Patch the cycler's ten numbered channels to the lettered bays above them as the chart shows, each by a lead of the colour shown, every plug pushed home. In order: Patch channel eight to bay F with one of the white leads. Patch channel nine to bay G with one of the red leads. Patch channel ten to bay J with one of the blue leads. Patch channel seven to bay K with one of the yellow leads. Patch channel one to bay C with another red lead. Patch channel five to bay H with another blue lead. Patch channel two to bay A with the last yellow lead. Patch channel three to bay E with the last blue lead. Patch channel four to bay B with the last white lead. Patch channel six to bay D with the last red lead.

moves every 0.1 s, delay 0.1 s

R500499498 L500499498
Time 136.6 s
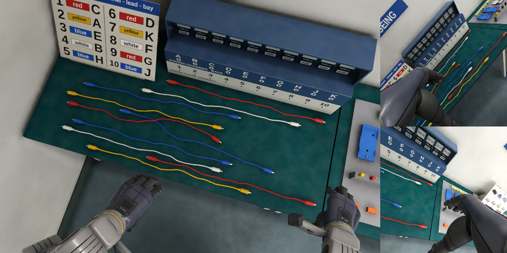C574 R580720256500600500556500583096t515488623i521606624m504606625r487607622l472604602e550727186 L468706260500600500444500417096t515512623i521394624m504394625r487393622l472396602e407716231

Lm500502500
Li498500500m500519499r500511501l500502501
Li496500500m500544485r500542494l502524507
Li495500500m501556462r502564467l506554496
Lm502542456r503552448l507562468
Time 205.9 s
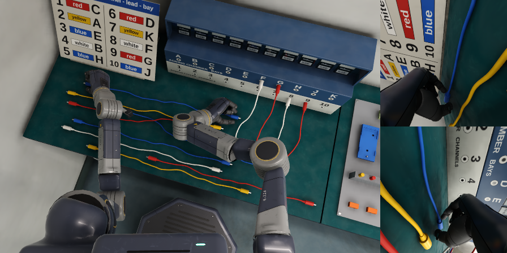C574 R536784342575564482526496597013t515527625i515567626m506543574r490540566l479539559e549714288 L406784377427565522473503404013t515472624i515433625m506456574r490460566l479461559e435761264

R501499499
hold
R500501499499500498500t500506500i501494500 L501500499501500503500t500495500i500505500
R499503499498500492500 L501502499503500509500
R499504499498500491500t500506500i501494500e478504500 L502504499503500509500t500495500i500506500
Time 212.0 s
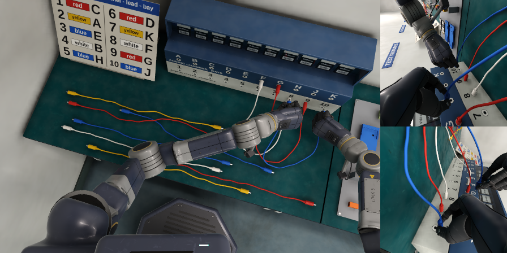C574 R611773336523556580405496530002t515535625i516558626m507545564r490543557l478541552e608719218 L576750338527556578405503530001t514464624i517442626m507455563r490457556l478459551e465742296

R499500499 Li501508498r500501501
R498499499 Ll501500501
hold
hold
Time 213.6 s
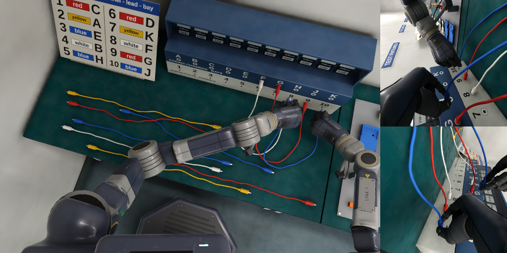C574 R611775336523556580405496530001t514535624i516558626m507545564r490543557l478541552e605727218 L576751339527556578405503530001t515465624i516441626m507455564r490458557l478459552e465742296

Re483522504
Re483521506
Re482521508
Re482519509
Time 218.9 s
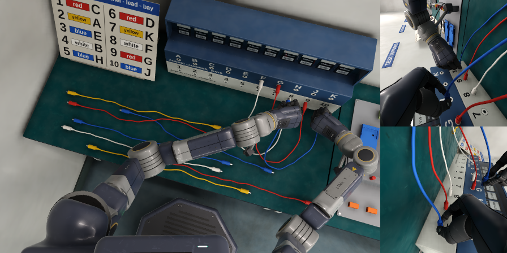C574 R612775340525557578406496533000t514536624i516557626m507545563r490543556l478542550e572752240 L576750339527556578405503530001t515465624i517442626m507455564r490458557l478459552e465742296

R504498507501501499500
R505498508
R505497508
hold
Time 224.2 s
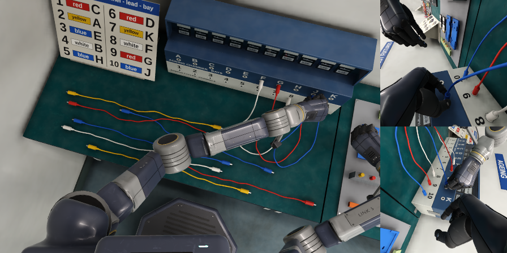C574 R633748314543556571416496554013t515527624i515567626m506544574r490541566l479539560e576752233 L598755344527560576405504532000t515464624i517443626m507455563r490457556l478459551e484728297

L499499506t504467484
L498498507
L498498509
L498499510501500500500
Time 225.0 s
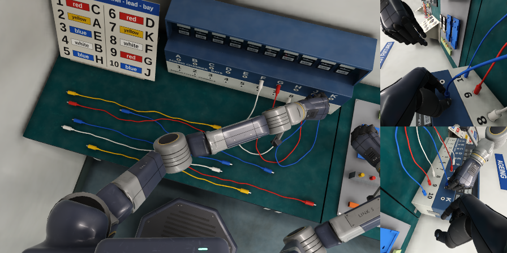C574 R633748314543556571416496554013t515527624i515567626m506544574r490541566l479539560e576752233 L598754345528560575405504532000t517463624i516443626m507455563r490457556l478459551e485726298

L497501506
L497501506
L497500506
hold
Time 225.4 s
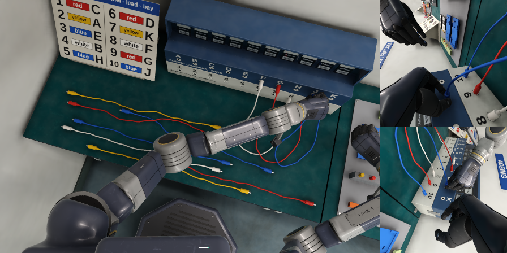C574 R633748314543556571416496554013t515527624i515567626m506544574r490541566l479539560e576751233 L598754345528559575405503532000t517463624i516443626m507455563r490457556l478459551e485727298

hold
hold
hold
Re505499492
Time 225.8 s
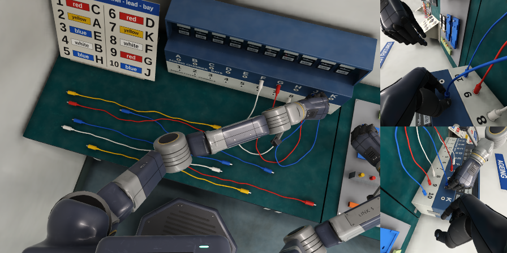C574 R633748314543556571416496554013t515527624i515567626m506544574r490541566l479539560e576752233 L598754345528559575405504532000t517463624i516443626m507455563r490457556l478459551e485727298

Re510498484
Re512497480
Re513496480
R499498500e513494480
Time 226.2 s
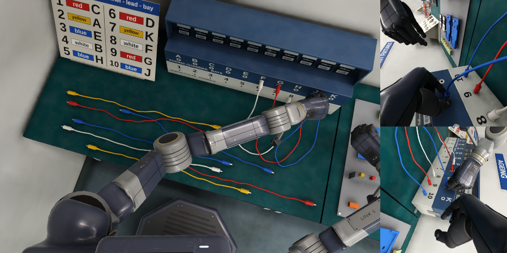C574 R633748314543556571416496554013t515527624i515567626m506544574r490541566l479539560e579751227 L598754345528559575405504532000t516463624i516443626m507455563r490457556l478459551e485727298

Re513493480
Re513492480
Re513490480
Re514488480
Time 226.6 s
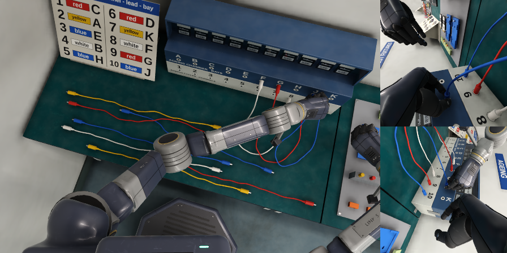C574 R633748314543556571416497554013t515527624i515567626m506544574r490541566l479539560e585748218 L598754345528559575405504532000t516463624i516443626m507455563r490457556l478459551e485727298

Re515487480
Re515485481
Re516483481
Re516481482
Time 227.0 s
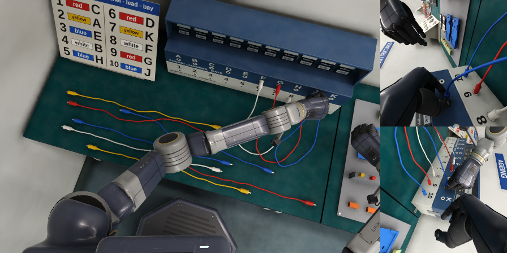C574 R633748314543556571416496554013t515527624i515567626m506544574r490541566l479539560e591742209 L598754345528559575405504532000t516463624i516443626m507455563r490457556l478459551e485727298

Re516479483
Re516477484
Re515476486
Re514475488
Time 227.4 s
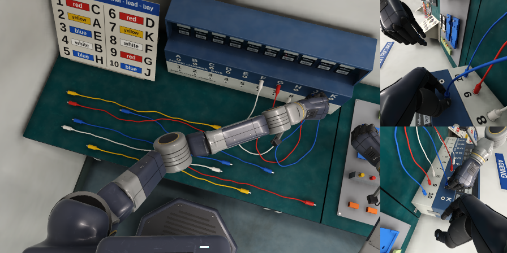C574 R633748314543556571416496554013t515527624i515567626m506544574r490541566l479539560e598733201 L598754345528559576405504532000t516463624i516443626m507455563r490457556l478459551e485727298

R498499500e514474490
Re514473492
Re513473494
Re511474496
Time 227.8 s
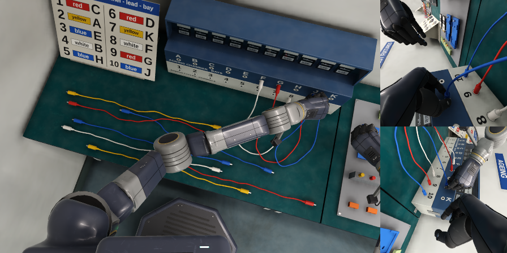C574 R633748314543556571416496554013t515527624i515567626m506544574r490541566l479539560e604721196 L598754345528559575405504532000t516463624i516443626m507455563r490457556l478459551e485727298

Re510473497
Re510473500
Re508475500
Re507478502 Lt502475489i505526488
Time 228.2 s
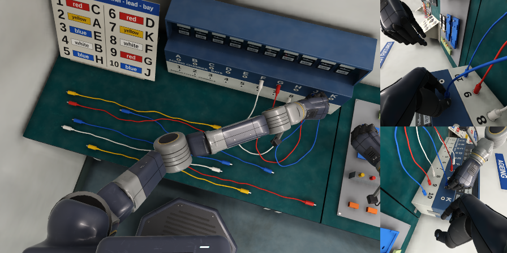C574 R633748314543556571416496554013t515527624i515567626m506544574r490541566l479539560e608709194 L598754345528559576405504532000t516463624i516443626m507455563r490457556l478459551e485727298

L497499502t500491497i501509497
L498499500t500501500i500499500
L498499499t500502500i500498500
R499499499 L498498497t500503500i500497500
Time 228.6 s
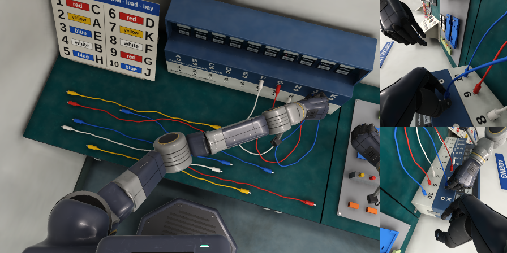C574 R633748315543556571416496554013t515527624i515567626m506544574r490541566l479539560e610703194 L598754345528559576405503532002t516465624i516440626m507455563r490457556l478459551e485727298

L497496493t500504500i499497500
R499499499500501500500 L496492489500499500500t500507500i499493499m500502503r500502503l500500503
R498499500500503499500 L495486484501496500500t499506500i499495499m500501507l500501503
R496499500500506499500 L492482481502492499500m500501505r500502507l501502506
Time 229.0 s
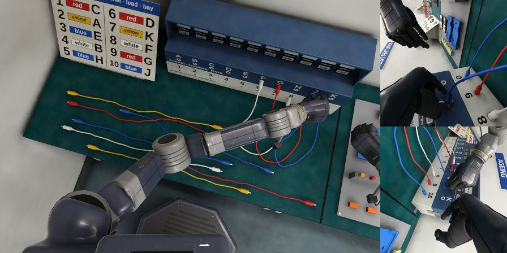C574 R633748315544556570416496555013t515527624i515567626m506544574r490541566l479539560e610703194 L597752342526559576405503530009t516470624i515435626m507456565r490458557l478459552e484728297

R490500500500508500500 L482486486502489499500m500500503r500500504l500501504
R483500501500509500500 L471492494502488500500m499500502r500501503l500500503
R476500503500510500500 L460496500502487500500i500501500r500500502l500500502
R470500504500510500500 L451499503501487500500m500500502
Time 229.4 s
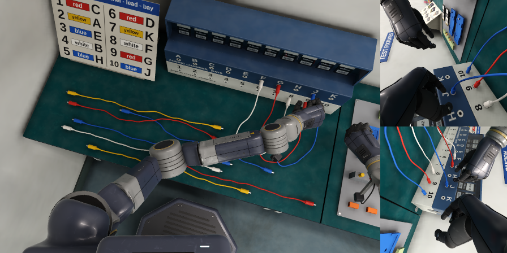C574 R628748315552556564424497565013t515527624i515567626m506544574r490541566l479539560e611699193 L588747338514557581401504515013t515472624i515433625m506457569r490459563l478460557e480734295

R468500504500510500500 L448501504500487500500m500500502r500500502l500500502
R468500503501510500500 L448502504500487500500m500500502r500500502
R469501503501510500500 L448503505501487501500m500500502l500500501
R470501503500510499500e501472540 L448504505501488501500m500500502
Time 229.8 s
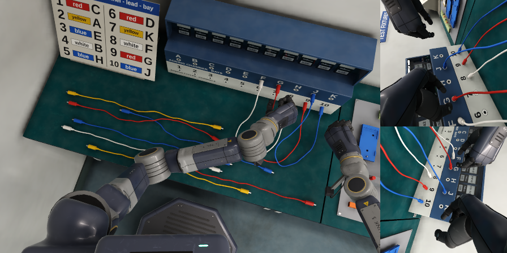C574 R615749317561556556434496575013t515527624i515567626m506544574r490541566l479539560e614680203 L565748340499556583400504496012t515473624i515433625m506457571r490459565l478460559e469744292

R471501503500510499500e499484540 L448504505500488501500m500500502l501501501
R470502503500509500500 L448504505500488501500m500499502
R470502504500509500500 L448504506500488501500
R470502504500510499500 L448504506500487501500e477512484
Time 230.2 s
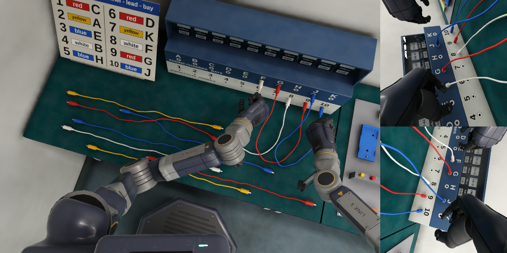C574 R603750319568556547446496584013t515527624i515567626m506544574r490541566l479539560e614671219 L542749343484556581402504478012t515473624i515434625m507457574r490459566l479461560e457752285

R469502504500509499500 L448505506500487501500
R469503503500509500500e492511541 L448505506500488501500
R470503503500510500500e490515541 L448505506500488501500
R470503504500510500500e488520540 L448505506500488500500
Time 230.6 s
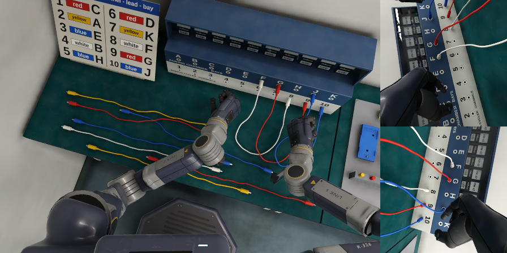C574 R590752320575556536459496591013t515527624i515567626m506544574r490541566l479539560e612674237 L519751347469556577408504461013t515473624i515434625m507457574r490459566l479461560e447757277

R470504504500509500500e486522538 L448505506500488500500
R470504504500509499500e483523538 L449505506500488500500
R470504504500510499500e480524538 L449506506500488501500
R471504504500510500500e477522535 L448505506500488501500
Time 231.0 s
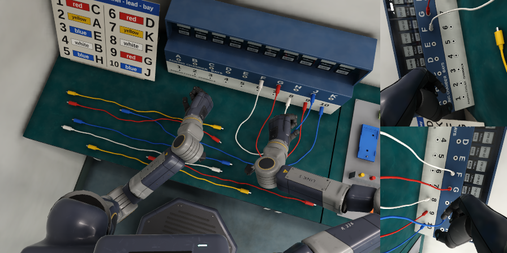C574 R578754322579556525472497596013t515527624i515567626m506544574r490541566l479539560e607684253 L496754350456557570417504445013t515473624i515434625m507457574r490459566l479461560e441761265

R471505504500509500500 L448505506500488500500
R470505504500509500500 L449505506501487500500
R470505504500510500500 L449505507501488501500
R471505504500510499500e466515529 L449505507500488500500
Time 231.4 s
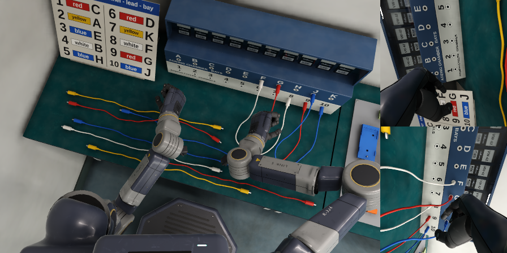C574 R565756324582556513486497599013t515527624i515567626m506544574r490541566l479539560e596694268 L473756353444556561428504430013t515473624i515434625m507457574r490459566l479461560e438762254

R471506504500509500500e464510527 L449506507500488500500
R471506504500509500500e466512522 L449507507500489500500
R471506504500509500500 L449507506500489500500
R471507504500508501500 L449507506500489500500
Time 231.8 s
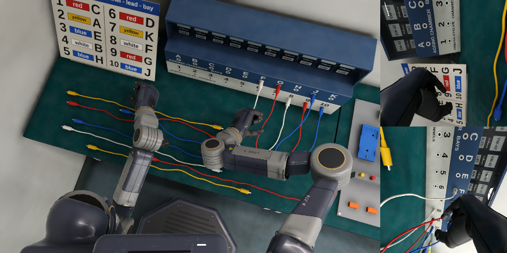C574 R552759326583556501501497600013t515527624i515567626m506544574r490541566l479539560e582700280 L450759357434557550442504419013t515473624i515434625m507457574r490459566l479461560e439762248

R472508504500508501500 L449507507499489499500
R473508504500508501500 L449508508499490499500
R472509504501507501500 L450509508500491499500
R472510504501506502500e467509507 L450509508500491498500
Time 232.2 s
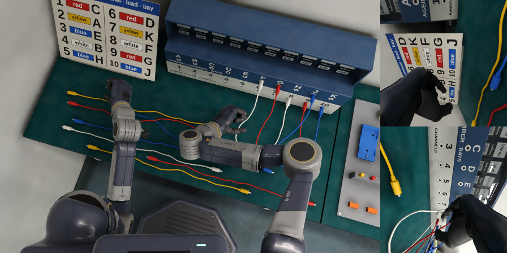C574 R540763328582557491513497599013t515527624i515567626m506544574r490541566l479539560e567707285 L427763361428558538455503411013t515473624i515434625m507457574r490459566l479461560e440762248

R473511504501506503500e469508505 L450510508500491498500
R474512505501506503500e469508503 L450511508499492498500
R475513504501505503500 L453513507499494497500
R477512504501504504500 L457512507500495497500
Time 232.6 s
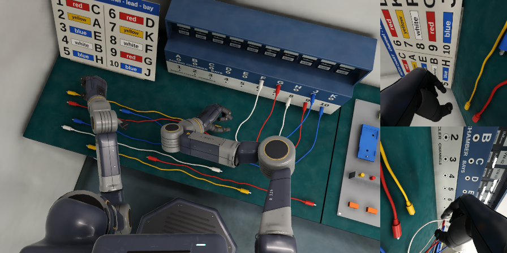C574 R528768331578560484523497597013t515527624i515567626m506544574r490541566l479539560e553711288 L405768365426561528467503406013t515473624i515434625m507457574r490459566l479461560e439762254

R481512503501502504500 L463511506500496497500
R485510502501501503500 L472509505499498497500
R492506500 L485505502
hold
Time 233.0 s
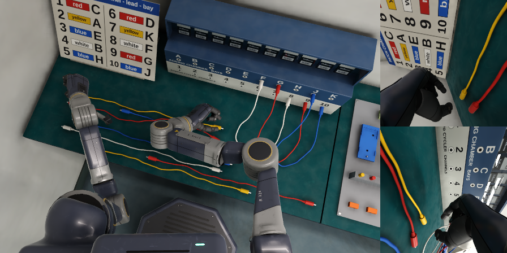C574 R520773333575564481526497596013t515527624i515567626m506544574r490541566l479539560e543715288 L390774368427565523472503404013t515473624i515434625m507457574r490459566l479461560e437761260

hold
hold
hold
hold
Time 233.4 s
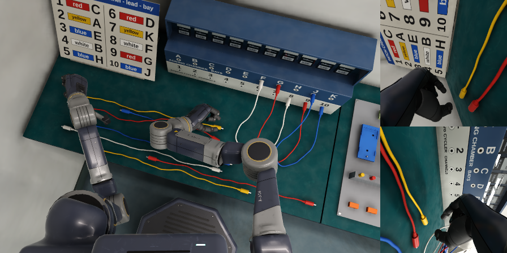C574 R520774333575564482526497596013t515527624i515567626m506544574r490541566l479539560e543715288 L390774368427565523472503404013t515473624i515434625m507457574r490459566l479461560e436761260

R501499499 L501499499
R502499499 L502498499
hold
L502499499
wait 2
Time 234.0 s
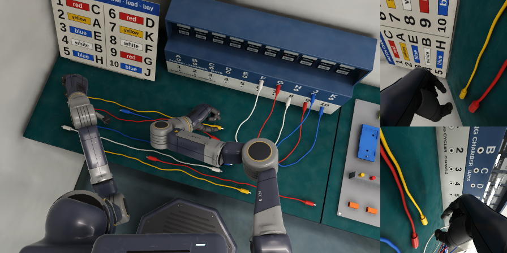C574 R520773333575564482526497596013t515527624i515567626m506544574r490541566l479539560e543715288 L390774368427565523472503404013t515473624i515434625m507457574r490459566l479461560e436761260

R501508499 L500507499501499500500
R502516499 L500516499501498500500
R501518498 L500518499
R501517498 L501516499
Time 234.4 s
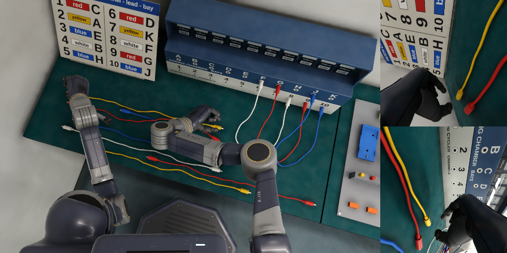C574 R520777333575564482526497596013t515527624i515567626m506544574r490541566l479539560e542717287 L390777368427565523473504404013t515473624i515434625m507457574r490459566l479461560e437762259

R501514499 L501513499
R501511499 L501510498
R500505499 L500505498
R500501498 L500501499
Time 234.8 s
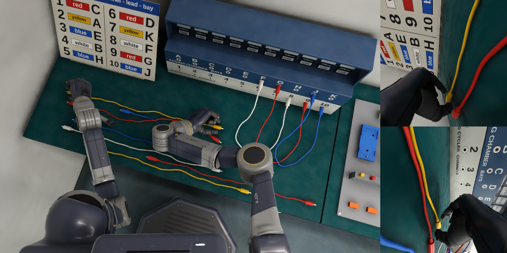C574 R520784333575564482526497596013t515527624i515567626m506544574r490541566l479539560e540720286 L390784368427564523474504404013t515473624i515434625m507457574r490459566l479461560e438762258

hold
hold
R500502499499500495500t500504500i500494500 L501501499501499506500t500496500i500504500
R499504499498500490500t500505500i501493500 L501504499502499511500
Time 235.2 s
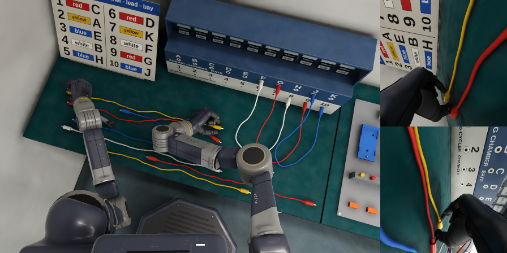C574 R520784332575564482526497596013t515527624i515567626m506544574r490541566l479539560e540720286 L390784368427564523474504404013t515473624i515434625m507457574r490459566l479461560e438762258

R499504499498500492500t500505500i501493500 L502504499502500508500t500496500i500505500
Rt501505500i501493500 L501502498t501496500i500505500
R501502499t501505500i501493500 Lt502496500i501505500
Rt501505500i501491499 L501502499t502495500i501506500
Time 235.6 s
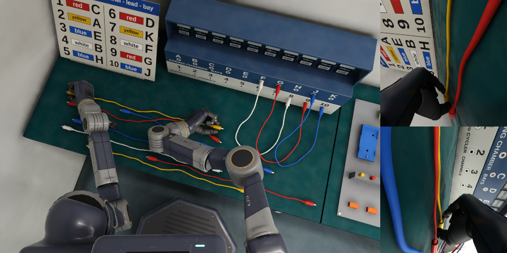C574 R520785332581555480526497596006t514531625i515561626m506544574r490541566l479539560e534721285 L390785368420556524474504404007t513469624i515438626m507457574r490459566l479461560e439762256

Rt501506500i501491499 Lt502495500i501507500
Rt501504499i501491498 Lt501495500i501507499
Rt502508497i502488496m500500498r500500498l500500498 Lt501499500
Rt503512495i503484494m500500497r500500497 Lt502495498i502508497m500500499l500500499
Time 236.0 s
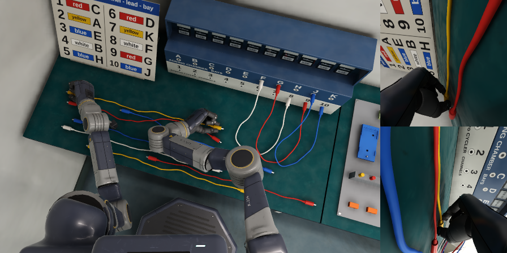C574 R520785333581555480526496597001t513534625i516558627m506544574r490541566l479539560e534721285 L391785369420555524474504404002t514466625i515441627m507456574r490459566l479461560e439762256

Rt503513495i503486494m500500497l501500497 Lt502491497i502512496m500500497r500500498l500500498
Rt503514496i502488495m500500497r500500497l501501497 Lt502487496i502515495r500500497l501500497
Rt502513496m500500497r500500497 Lt502489496m500500497
Lm500500497r500500497l501500497
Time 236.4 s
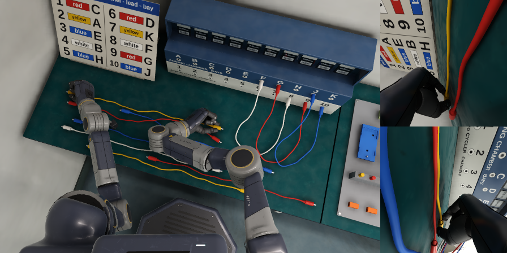C574 R520785333581555480526496596001t514534624i516557627m506544571r490541563l479539557e534721285 L390785369420555524474504404001t514465624i516442626m507456572r490459564l479461558e439762256

R501501498t502513496i503483494m500500497r500500497l500500498 L501501498t502487496i503516494m500500497r500500497
R502495498500499501500t502515495i503481493m500500497l500500498e506494504 L504495497499501499500t502486495i503518493m500500497l500500498
R503487498500497501500m500500497r500501497l500500498 L508487496499503499500t502485495i503519493m500500497r500500497l500500498
R507479498500494501500t503514496i503484494m500500497r500501497l500501498 L517479495500506500500t502487496i503515495m500500497l500500498
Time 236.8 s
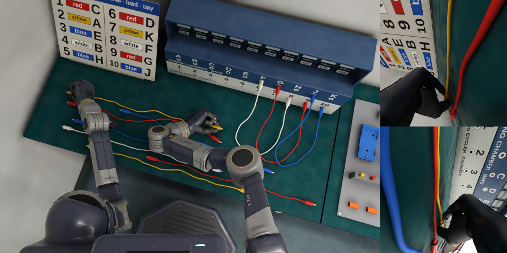C574 R520784333581555481525496597001t514534624i516557626m506544567r490541560l479540554e535720285 L391785368421556524473504404000t514465624i516443626m507456569r491460561l479461555e439762255

R511477497500492500500t502508498i502489496m500500497l500501498 L527476494500509500500t502492498i502510497m500500497r499499497l500499498
R517476497500490500500t502507498i502491497r500501498 L536475492500512500500t501493498i501509497m500500497
R521476497500488500500t501508498m500501499 L543476491500513500500m500499498l500499499
R524478496500487500500r500501500 L547478491500514500500t501491498i501509497r500498499l500499499
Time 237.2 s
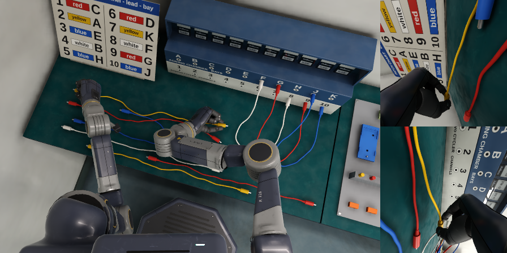C574 R525775332582556491513496599002t514533624i516556626m506544564r490542557l478541552e547715288 L402775366425556534461504408001t515466624i516443626m507456565r490459558l479460553e440762251

R525480496500487500500e541478499 L548479490500514500500t501489497i502511496
R525481496500487500500 L550481490500514500500t501487497i502512496m500500499l500499499
R526483495500487500500 L550483491500514500500t501486495i502514495r500499499
R527484496500487500500l500500501 L549483491500514500500t502488496i502512496
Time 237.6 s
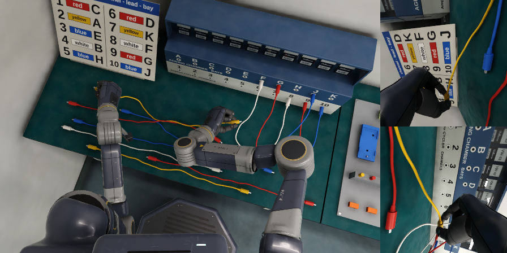C574 R535766331582556508493496600002t514533624i517556626m506545564r490542557l478541551e565706286 L424766362434556550442503419002t514466624i516443626m507455564r490457557l478459552e442762244

R527484496500487499500t502509497 L550484490500514500500t502490497i502511497
R527485496500487499500 L550486489500514500500t501492498i501508497
R528486497500487500500e538471479 L550487489500515500500m500500501
R528486497500486500500 L550489489500515499500r500501501
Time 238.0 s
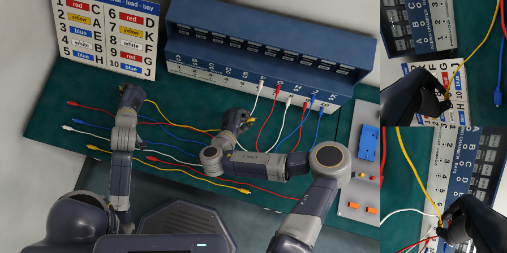C574 R547759330579556525473496596002t515533624i517556626m506545564r490542557l478541552e583697279 L446759358446556563426503433002t514466624i516443626m507455563r490457556l478459551e441762241

R528487497500486500500 L550490488500514499500
R529488498500487500500 L550492487500514500500
R530489498500487500500t502510498 L550494486500515500500
R530490499500486500500e526470460 L550496485500515500500
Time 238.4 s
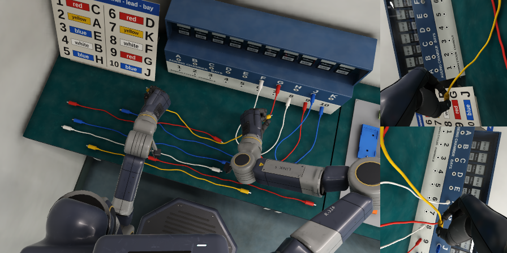C574 R559754330573555541453496588002t515533624i517556626m506545564r490542557l478541552e599684266 L469755353461556573413503451002t514466624i516443626m507455564r490458557l478459551e439762242

R530491499500486501500e522472458 L549497484500514500500
R530492500500486501500i501490497 L549499484500514499500
R530494500500486500500t502511497i501488496l501501499 L549501483500515499500
R530495501500486500500t502512496i502486495m500500499r500501499 L548504482500515500500
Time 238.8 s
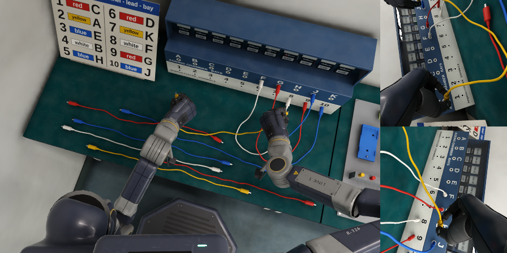C574 R572750330562556555436496577002t515534625i517557626m506545564r490542557l478541552e609673247 L492754346478556580404503471002t514466624i516443626m507455564r490458557l478459551e438762245

R530495501500486501500t502514495i502485494 L548505482500514500500
R531497502500487500500t502515495i503483494 L547507481500514499500
R530498502500487500500t502517494i503483493 L547508481500514499500
R530498502500486500500 L547510481500514500500t502490497i502510497e501500522
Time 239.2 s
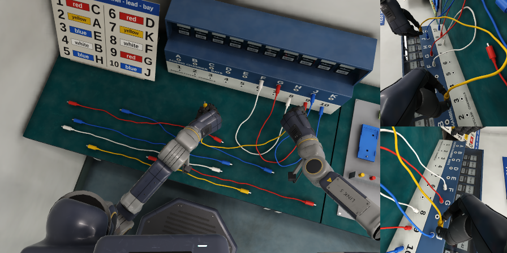C574 R586748331550556566422497562002t515534624i516556626m506545563r490543556l479542551e614674227 L514756338496556583400503492002t514466625i516443626m507455564r490458557l478459551e438762251

R531499502500486500500 L547511483501514500500t501491498i501508498
R531500503500487500500 L546512486501514500500t501490497
R529501503500487500500 L548513488501514500500t502489497i502510497r500499499
R527503504500488500500 L547515495502513501500t502488496i502513496m500500499
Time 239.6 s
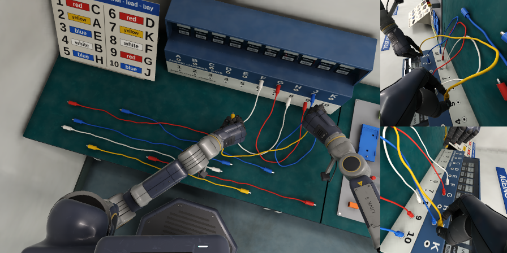C574 R599748332536555575411497545001t515534624i518556626m506545563r490543556l479542551e615695211 L536761330513555583401503513002t514465625i516442626m507455564r490458557l478459551e440761261

R524504504500489501500 L546517504504512501500t502487496i502514495
R514507505500493501500t503511497i500487496 L538518520506508501500t502485495i502516494
R505510505500497500500t502507498i499491497 L529519534507503502500t502483494i503517493
R500510504t503508498 L524516538506501501500i503518493
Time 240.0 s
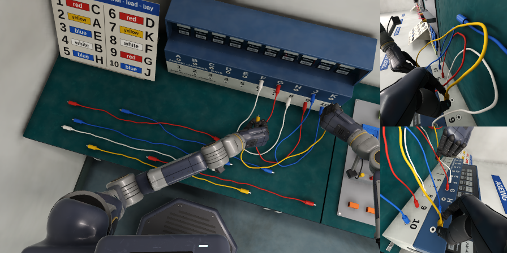C574 R610750334524556580405496531001t515534624i518556626m506545563r490543556l479542551e613706212 L556769332524551583404499529001t514465624i516443626m507455563r490457556l478459551e447758276

R500507504t502508498m500500501r500499500 L522512534504501501500
R500505503l500499501 L519508527
R499503502 L516505520501500499500
L508502512501500499500
